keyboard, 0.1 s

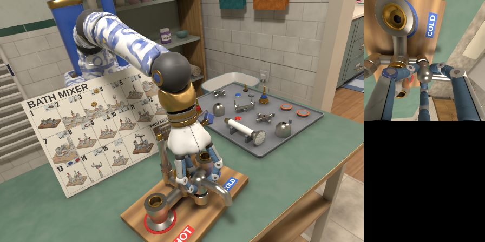R -13 394 377, 10 98 -17, 42 -20 -88, 26, tips 0 -20 146, 18 11 145, -20 10 146. Base. Camera 498, -7 52 85, 99 13 0

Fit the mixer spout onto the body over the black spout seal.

> f2 x15
